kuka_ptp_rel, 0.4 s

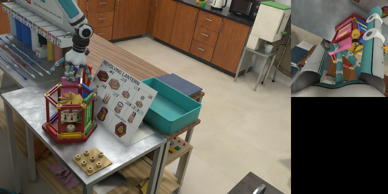R joints 18 40 106 5 47 102, 508 -129 1038, -18 13 -97, -56 -83 0, 7, tips 0 -12 146, 99 -32 140, 6 9 145, -7 9 145, -90 -29 145. Torso joints 883. Base. Camera -258 -1159 1715, 70 51 -50, 65 -75 14

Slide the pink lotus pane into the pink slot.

PTP_REL {A1 0.00, A2 0.44, A3 -0.07, A4 0.03, A5 -0.37, A6 -0.04}
GRIP(6.8)
